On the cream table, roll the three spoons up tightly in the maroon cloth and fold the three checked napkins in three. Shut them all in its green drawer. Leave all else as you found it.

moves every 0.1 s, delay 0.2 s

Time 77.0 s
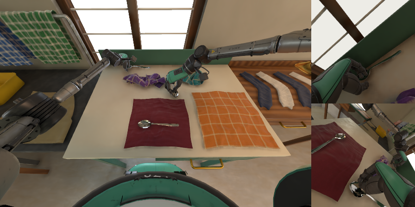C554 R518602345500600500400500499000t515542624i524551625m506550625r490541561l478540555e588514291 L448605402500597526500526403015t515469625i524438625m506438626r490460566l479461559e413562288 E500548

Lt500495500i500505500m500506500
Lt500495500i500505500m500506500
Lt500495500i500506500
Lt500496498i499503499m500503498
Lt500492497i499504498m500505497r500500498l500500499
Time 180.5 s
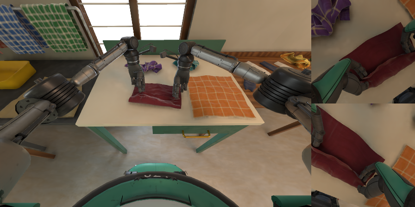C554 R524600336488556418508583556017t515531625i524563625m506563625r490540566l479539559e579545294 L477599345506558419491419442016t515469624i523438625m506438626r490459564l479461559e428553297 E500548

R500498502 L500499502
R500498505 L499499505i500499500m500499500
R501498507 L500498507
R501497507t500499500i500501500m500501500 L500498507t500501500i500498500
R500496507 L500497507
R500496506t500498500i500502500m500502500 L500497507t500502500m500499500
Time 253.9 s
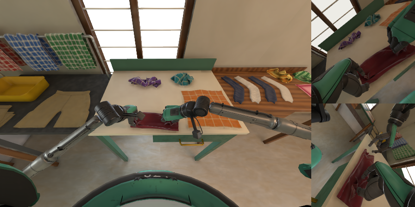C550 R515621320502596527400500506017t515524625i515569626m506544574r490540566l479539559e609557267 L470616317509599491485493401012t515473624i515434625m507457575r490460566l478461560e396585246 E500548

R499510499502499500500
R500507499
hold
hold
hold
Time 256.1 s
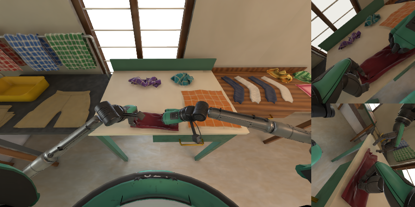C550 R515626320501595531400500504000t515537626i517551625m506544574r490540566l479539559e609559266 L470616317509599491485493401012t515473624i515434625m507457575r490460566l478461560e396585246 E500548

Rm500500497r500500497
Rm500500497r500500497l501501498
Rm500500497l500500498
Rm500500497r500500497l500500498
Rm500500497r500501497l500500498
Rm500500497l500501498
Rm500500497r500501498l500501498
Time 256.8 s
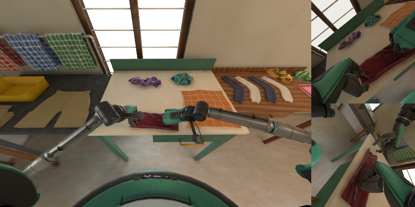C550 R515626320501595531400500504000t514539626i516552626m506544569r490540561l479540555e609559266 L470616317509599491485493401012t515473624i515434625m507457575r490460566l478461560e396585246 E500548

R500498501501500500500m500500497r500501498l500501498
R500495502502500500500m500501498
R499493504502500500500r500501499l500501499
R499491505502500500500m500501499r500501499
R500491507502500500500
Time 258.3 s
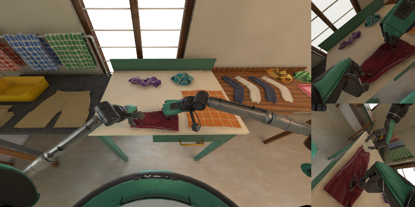C550 R515619330501594534400500504000t514539626i516552626m506545563r489543556l478542551e607557270 L470616317509599491485493401012t515473624i515434625m507457575r490460566l478461560e396585246 E500548

hold
hold
R500498503497500500500
R501495507493500500500
R501492511490500500500
R501491513488500500500
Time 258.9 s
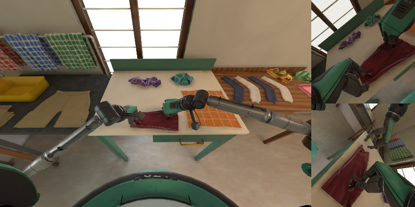C550 R515619331501594533400500504000t514539626i516552626m506545563r489543556l478542551e606557271 L470616317509599491485493401012t515473624i515434625m507457575r490460566l478461560e396585246 E500548

R501491514487500500500
R502491515487500500500
R502492516488500500500
R502493516488500500500
R502495516489501500500
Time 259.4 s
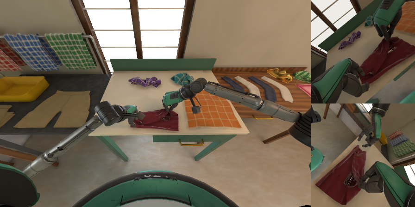C550 R516615336501599513400500504000t514539626i516552626m506545563r489543556l478542551e601556277 L470616317509599491485493401012t515473624i515434625m507457575r490460566l478461560e396585246 E500548

R502496515490501501500
R501496513492500501500
R501497510493500500500e488496511
R501498506
hold
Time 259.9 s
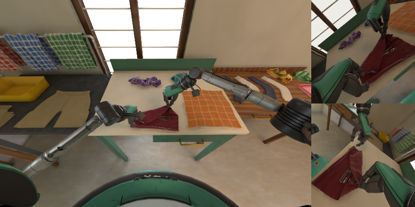C550 R516612343500600496400500504000t514539626i516552626m506545563r489543556l478542551e593556284 L470616317509599491485493401012t515473624i515434625m507457575r490460566l478461560e396585246 E500548

hold
hold
hold
hold
hold
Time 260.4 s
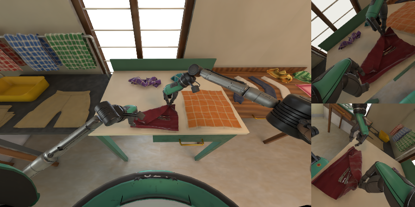C550 R517612345500600492400500504000t514539626i516552626m506545563r489543556l478542551e592555286 L470616317509599491485493401012t515473624i515434625m507457575r490460566l478461560e396585246 E500548

L505499501500499499500t500499500i500501500
L510499502501498499500t500494499i501506499m500500498r500500499l501500499
L513500503t500499500i500501500m499500500r500501500l501500500
L514500503501498499500t500495499i501506499m500500499r500500499l500500499
L515500503502498499500t500501501i500500501m500500501r500500501l500500501
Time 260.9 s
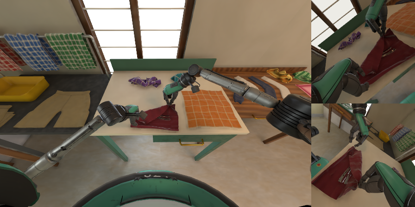C550 R517612345500600492400500504000t514539626i516552626m506545563r489543556l478542551e592555286 L473616318510599492487493401008t515470624i515437625m507457574r490460566l479461559e397586247 E500548

L516500503502497499500t500499500i500501500r500499500l500499500
L517500503502497499500t500494499i500506498m500500498r500500498l500500499
L518500503502497498500t500498500i500502500m500499500r499500500l500501500
L518500502503497498500t500498500i500503500r500501500l500501500
L517501502503497498500t500502501i500497501m500500501r500500501l500500501
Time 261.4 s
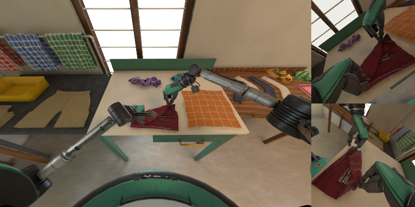C550 R517612345500600492400500504000t514539626i516552626m506545563r489543556l478542551e592555286 L481616320512599495491496400002t515466623i516441624m507457573r490460565l479461559e404590249 E500548

L518502501504497498500t500499500i500501500
L519505500504497498500t501494498i501506498m500500498r500499498l500499498
L518510499504497498500t500500501i500499500m499500500r500500501l501500500
L516513499504497498500t500496499i500503499m499500500r500500499l501500499
L512515499504498498500t500491497i501507497m500500497r500500498l500500498
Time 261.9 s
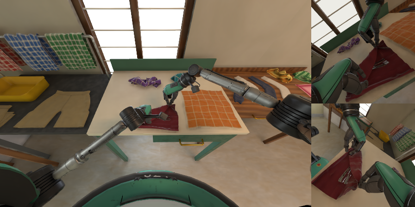C550 R517612345500600492400500504000t514539626i516552626m506545563r489543556l478542551e592555286 L489617320515599501496502400001t515465623i516442625m507456574r490460565l478461559e412594250 E500548

L507516500t499501500i499498501m500500501r500500501l500500501
L502516501501499499500t500501501i500497501m500500501r500500501l500500501
L499515502t500502501i499497501m500500499r500500499l500500499e497499498
L495511501t500503501i500498501m500500501r500500501l500500501
L491505501t500498499i500502499m500500501r500500501l500500501
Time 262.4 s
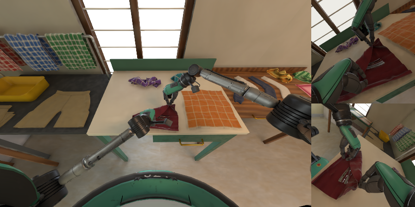C550 R517612345500600492400500504000t514539626i516552626m506545563r489543556l478542551e592555286 L494625321518598507500507400000t515463623i516443624m506456574r490460566l479461559e415596247 E500548

L488501501t501491497i501508497m500500498r500500498l500500499
L487500500t500500501i500499500m500500501r500500501l501500500
L491500500t500497500i500502500m500500499r500500499l501500499
Lt501492497i501507497m500500497r500499498l500499498
Lt500504501i500497502m500500501r500500501l500500501
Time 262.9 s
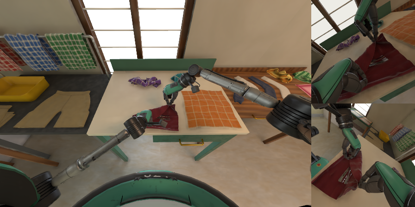C550 R517612345500600492400500504000t514539626i516552626m506545563r489543556l478542551e592555286 L489628321518598507500507400000t515460623i516445624m506456573r490460565l479461559e411594246 E500548

Li499495502m500500502
Lm500500502r500500502l500500502
L499500500501500500500m500500501l500500501
L498501499502500500500
L498502498503500500500t500501500
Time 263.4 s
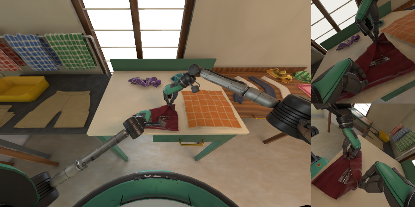C550 R517612345500600492400500504000t514539626i516552626m506545563r489543556l478542551e592555286 L489628321518598507500507400000t515464624i516442625m506456574r490460566l479461559e410594245 E500548

L498503498
L499502499
L500500500501500500500
hold
L500500500
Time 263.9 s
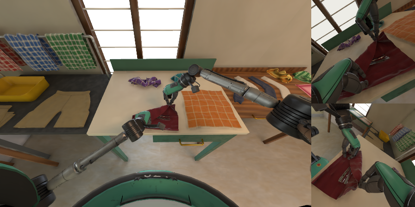C550 R517612345500600492400500504000t514539626i516552626m506545563r489543556l478542551e592555286 L488629321518598510500510400001t515465624i516442625m506456574r490459566l479461560e409594244 E500548

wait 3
L500500500
L500501500
hold
L500502500
Lt500502500i500498500
L500501501
L500501502t500505500i500497500
hold
L500501502t499506500i499497500
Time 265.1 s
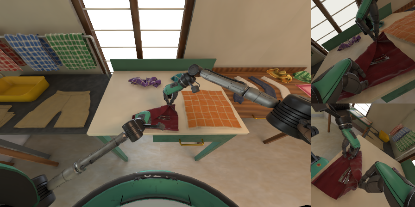C550 R517612345500600492400500504000t514539626i516552626m506545563r489543556l478542551e592555286 L488629321518598510499511401001t515465624i516441625m506456574r490459566l479461560e409594244 E500548

L500500502t499506501i499497500
L500500502t499507501i499496500
L500501502t500507501
L500501502t500507500i500496500
L500501502t500507500
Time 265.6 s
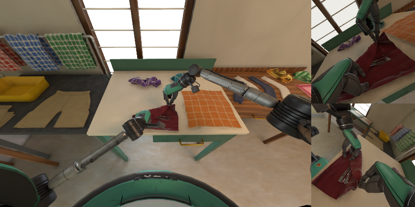C550 R517612345500600492400500504000t514539626i516552626m506545563r489543556l478542551e592555286 L488629322518598510500511401010t515471624i515436625m506456574r490459566l479461560e409594244 E500548

L500501502t500507500i500497500
L500501502t500507501i500497500
L500501502t500507501i500496500
Lt500507501
L500501501t500507500i500496500
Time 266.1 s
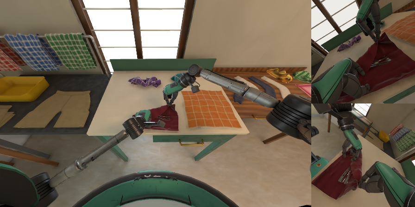C550 R517612345500600492400500504000t514539626i516552626m506545563r489543556l478542551e592555286 L488628324518598510500511401018t515477624i515432625m506456574r490459566l479461560e410594245 E500548

L500501502
Lt500507500i500496500
L500501502
L500501502
Lt499503501i499498500
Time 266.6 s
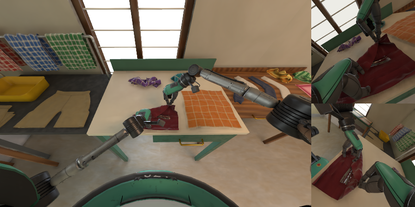C550 R517612345500600492400500504000t514539626i516552626m506545563r489543556l478542551e592555286 L488628324518598510500511401026t515483624i516427625m506456574r490459566l479461560e410594246 E500548

Lt500496500i500503500
L499501500t500489499i500509499m500500498r500500498l500500498
Lt501482497i502515497m500500497r500500497l501500497
Li501513497m500500497
Lt500493499i500506499m500500497r500500497l501499497
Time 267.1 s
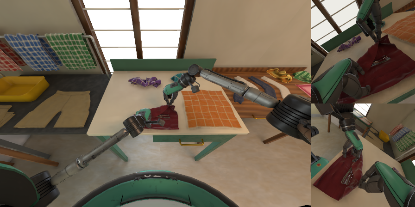C550 R517612345500600492400500504000t514539626i516552626m506545563r489543556l478542551e592555286 L488628325518598510499510401023t515481624i515429625m506456574r490459565l479461559e410594246 E500548

Lt499500501i499499501m500500497r500500497
Lt499513503i499485503m500501503r500500502l500500502
Lt499513502r500500502l500501504
Li499489501m500500504
Lt500507500r500500502
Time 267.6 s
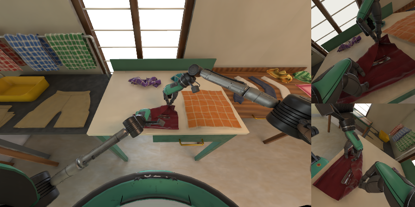C550 R517612345500600492400500504000t514539626i516552626m506545563r489543556l478542551e592555286 L488629325518598510500511401014t515473624i516432625m506457571r490460563l479461557e410594246 E500548

Lm500499501
Lt500505500r500500502
hold
hold
Li500499501
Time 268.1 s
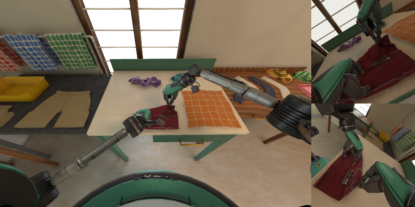C550 R517612345500600492400500504000t514539626i516552626m506545563r489543556l478542551e592555286 L488628325518598510500511401024t515480624i515426625m506457574r490460565l479461560e410594246 E500548

hold
Lt500502501i500499500
Lt499502501
hold
Lt499504501i499498500
Li499497500
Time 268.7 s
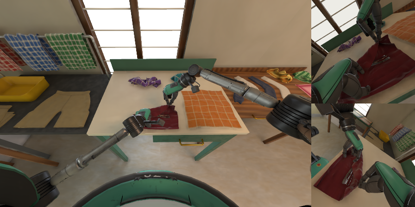C550 R517612345500600492400500504000t514539626i516552626m506545563r489543556l478542551e592555286 L488628325518598510500511401025t515481624i515426625m506456574r490460566l479461560e410594246 E500548

L501501501t499505500i499496500
Lt499505500
L500501501t499506500i500496500
L500501501i501499500
Lt500506500i501498500
